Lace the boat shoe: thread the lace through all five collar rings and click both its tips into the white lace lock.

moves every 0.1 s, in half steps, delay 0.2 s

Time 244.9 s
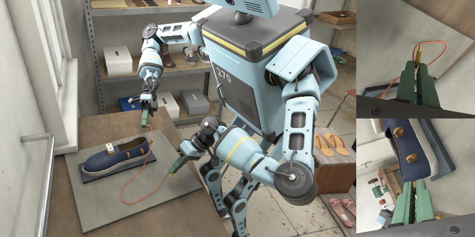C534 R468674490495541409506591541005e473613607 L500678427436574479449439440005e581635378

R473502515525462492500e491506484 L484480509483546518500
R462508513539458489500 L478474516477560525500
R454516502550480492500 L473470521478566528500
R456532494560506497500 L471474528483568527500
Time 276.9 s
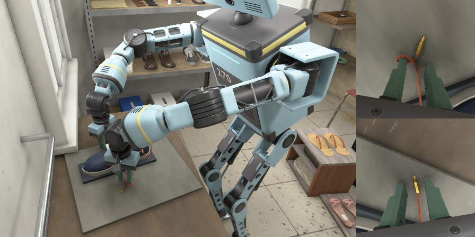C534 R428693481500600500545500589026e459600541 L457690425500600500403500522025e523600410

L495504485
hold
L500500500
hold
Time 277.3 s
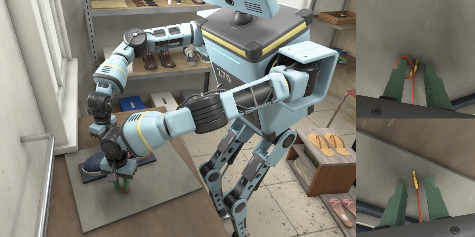C534 R429693480500600500545500589026e459600540 L456692418500600500403500522025e524603410

hold
hold
hold
hold
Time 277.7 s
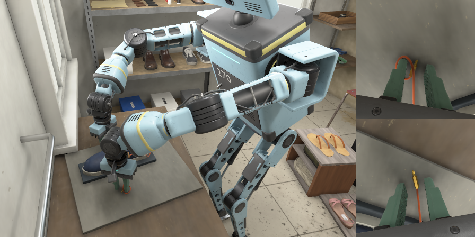C534 R429693480500600500545500589026e459600540 L456692418500600499403500523025e524603410

hold
hold
hold
hold
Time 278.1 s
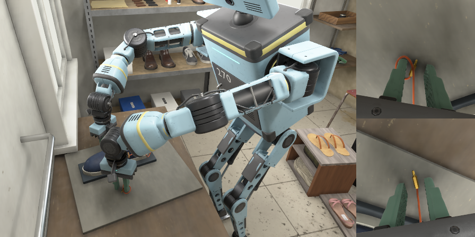C534 R429693480500600500545500589026e459600540 L456692418500600499403500523025e524603410

hold
hold
hold
hold
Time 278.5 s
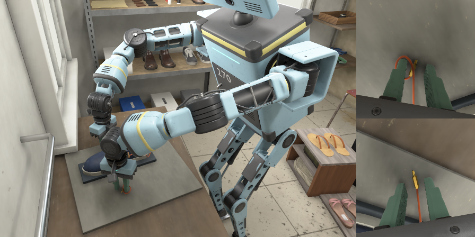C534 R429693480500600500545500589026e459600540 L456692418500600499403500523025e524603410

hold
hold
hold
hold
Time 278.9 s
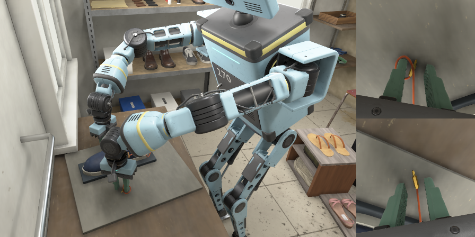C534 R429693480500600500545500589026e459600540 L456692418500600499403500523025e524603410

hold
hold
hold
hold
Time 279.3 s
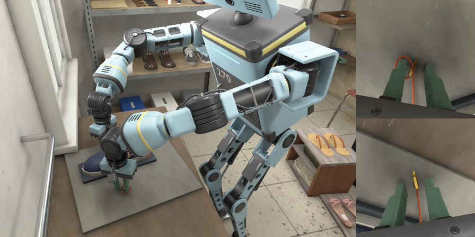C534 R429693480500600500545500589026e459600540 L456692418500600499403500523025e524603410

hold
hold
L500486500502502499500
L501476502502504499489
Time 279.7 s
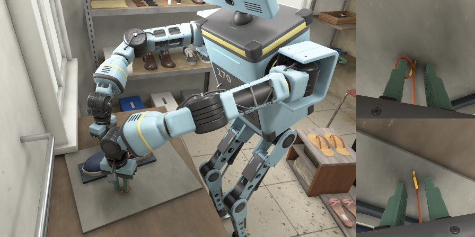C534 R429693480500600500545500589026e459600540 L456692418500600499403500523025e524603410

L510480505500508500500
L523492513500510500500
L526498521500512500500
L523504524500510500500
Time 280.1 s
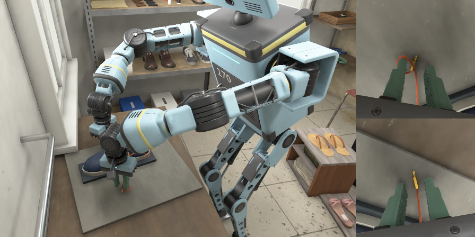C534 R429693480500600500545500589026e459600540 L456689419500600500403500526025e524600408

L517512526500506500500
L510520524e495498510
L505520515e493504511
L498516507
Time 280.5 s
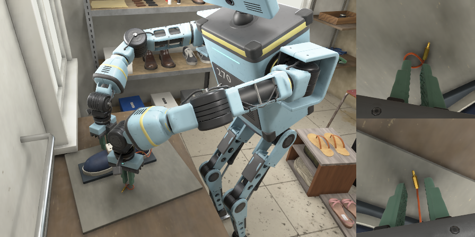C534 R429693480500600500545500589026e459600540 L461690424500600500405500532014e526597406

L491510503
L481502500
L480500492
L487500481
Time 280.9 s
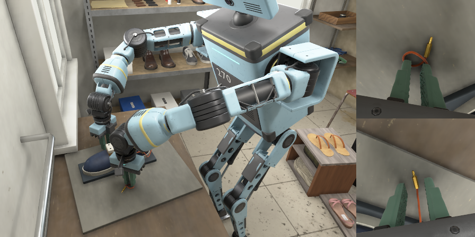C534 R429693480500600500545500589026e459600540 L461693426500600500405500533014e524599408

L492500475
L491500473
hold
L498500494
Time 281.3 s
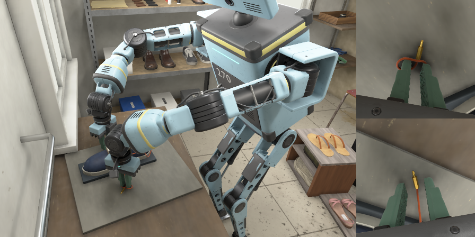C534 R429693480500600500545500589026e459600540 L458693422500600500405500533014e524601409

hold
hold
hold
hold
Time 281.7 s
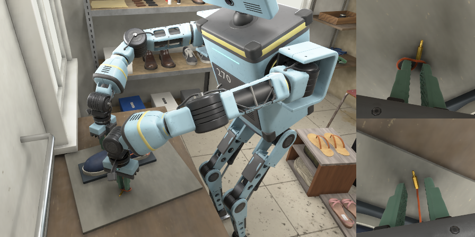C534 R429693480500600500545500589026e459600540 L457693420500600500405500533014e524602409

L498492501
L497486499
L495486485500498500500
L491492472500496500500
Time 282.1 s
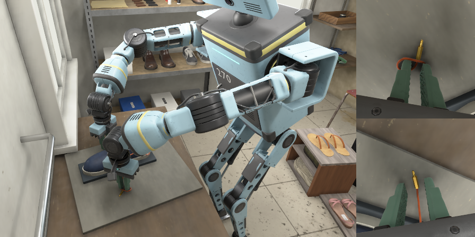C534 R429693480500600500545500589026e459600540 L457693420500600500405500533014e524602409

L489498468500494500500
L492504475
L496504487
hold
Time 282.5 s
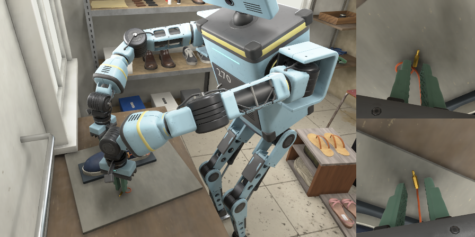C534 R429693480500600500545500589026e459600540 L455690415500600500405500530014e524602409

hold
L499506498
L500514494
L500516494
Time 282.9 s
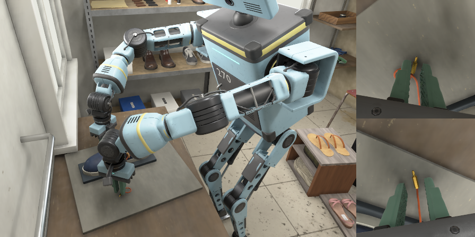C534 R429693480500600500545500589026e459600540 L455691414500600500404500530014e524603409

L499514496
L499510498
L500504500
L501500504
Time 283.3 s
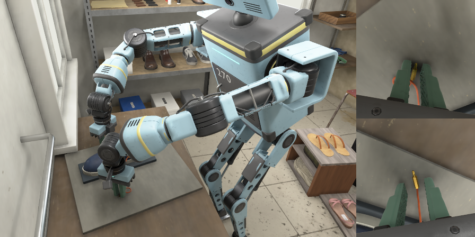C534 R429693480500600500545500589026e459600540 L455694412500600500404500530014e524606410

L503500508
L504500511
L504500511
L504500511
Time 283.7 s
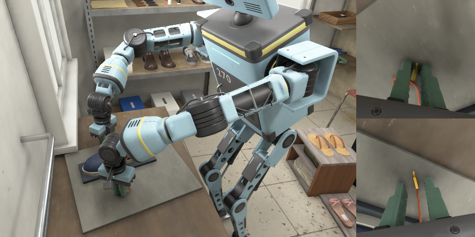C534 R429693480500600500545500589026e459600540 L455694413500600500404500530014e524606410

L503500509
L502500506
hold
hold
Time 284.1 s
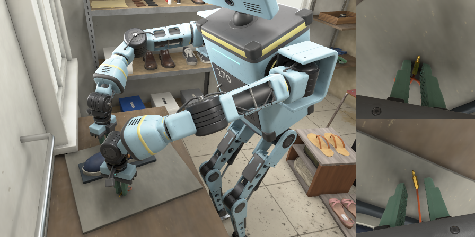C534 R429693480500600500545500589026e459600540 L456694416500600500404500530014e524605410

R502504499
R504510501500502500500
R503514501
R500512500 L501502502
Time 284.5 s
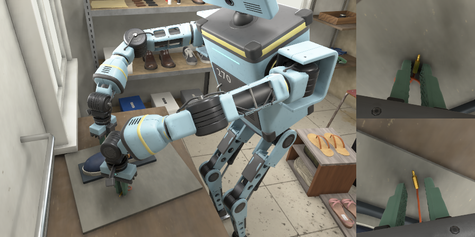C534 R429693480500600500545500589026e459600540 L456694416500600500404500530014e524605410

R500506500
R500502500
R500502500500500500474 L500502500500500500485
hold
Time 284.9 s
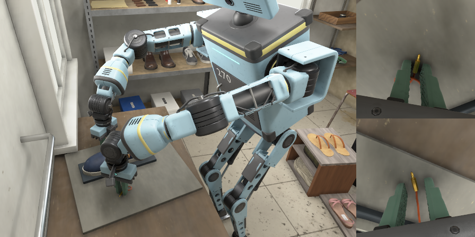C534 R429695480500600500546500589026e459602540 L456694416500600500404500529014e524605410

hold
hold
hold
hold
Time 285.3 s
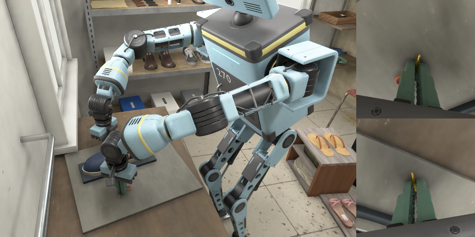C534 R429695480500600500546500589005e459602540 L456694416500600500404500530005e524605410

R501490497492504494500 L501492502506496500500
R503476497484508489500 L499480504516492503500
R506454492472516478500 L496460508530486507500
R510438484460522469500 L496444514541478510500
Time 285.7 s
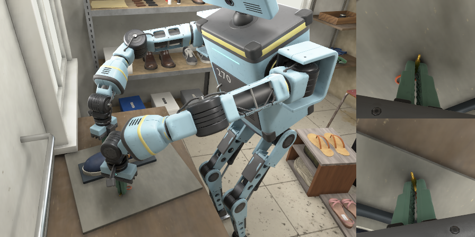C534 R429694480502600496548502588005e459602541 L456694417499600503404499528005e524605409

R511434477451526461500 L493438523552474510500
R517438473448528458500 L489442535559472512500
R517446469446528457500 L485452545559470512500
R517450467446528457500 L483454550559470512500
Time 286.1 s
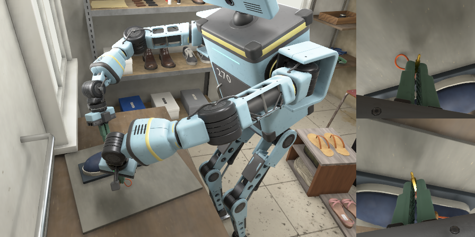C534 R432681476522591464564514576005e457602555 L455682421489593534401485509005e531602398

R517452467446528457500e514552548 L483458552561470513500
R515450468446528457500 L483458550561470513500
R513454464446528457500 L483458550559470514500
R513464462446528459500 L482458548559470514500
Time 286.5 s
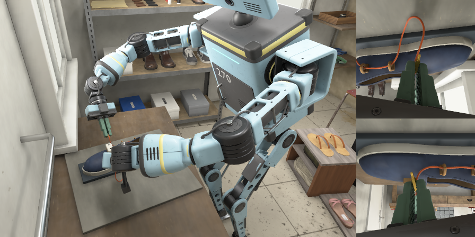C534 R435670469534559427583518553005e458612568 L451673432469568567405479477005e540610390

R510476459449528460500 L479464545559470514500
R508488460455524464500 L475472540559470512500
R506500466466518473500 L471484535554474512500
R503504478480512484500 L471494528548476512500
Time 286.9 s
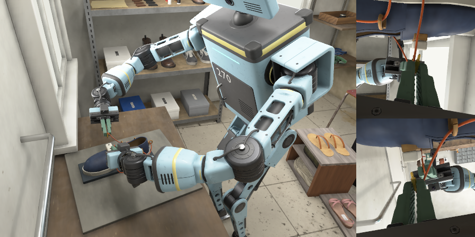C534 R437663461527516405596507529005e465628572 L447665442447531579415486449005e548624388

R503502489491506492500 L479502520534482508500
L487504511521488506500
L494502506509494503500
R500502500
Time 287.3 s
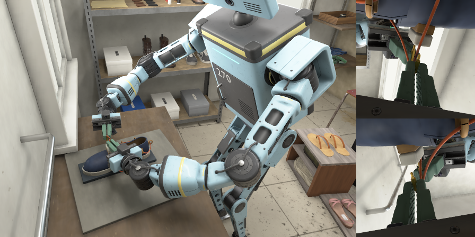C534 R438663457521500402598500521005e470638569 L442664448434503575425499434005e551641397

L500500500
hold
hold
R501502497 L506500504
R503504497 L514500510
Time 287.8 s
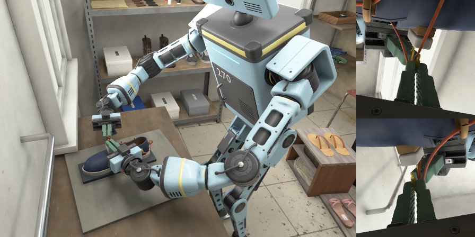C534 R438664457521500402598500521005e470638569 L441664448433500574426500433005e552643399

R504506499 L519502513
R504506499 L519504513
R501504497 L511508509
R501504497 L501510502
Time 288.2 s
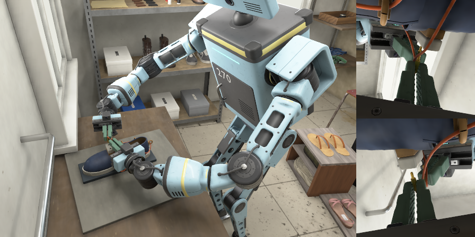C534 R438664457521500402598500521005e470639569 L444664450433500574426500433005e554644398

L488504496
L483502493
L482500491
L487500492
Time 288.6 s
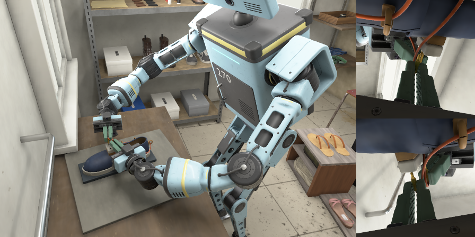C534 R439665456521500402598500521005e470639568 L444666450433500574426500433005e554645398

L492500494
L497500499
hold
hold
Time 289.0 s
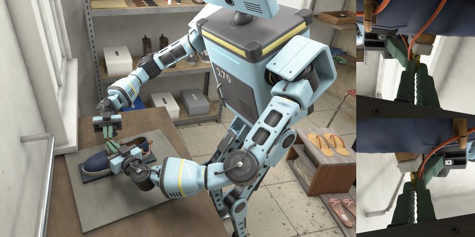C534 R439665456521500402598500521005e470639568 L441666449433500574426500433005e551644400

R500504500 L500504500
R500508500 L500508500
R502510499 L500510500
R500510500 L500510500
R500512500 L500510500
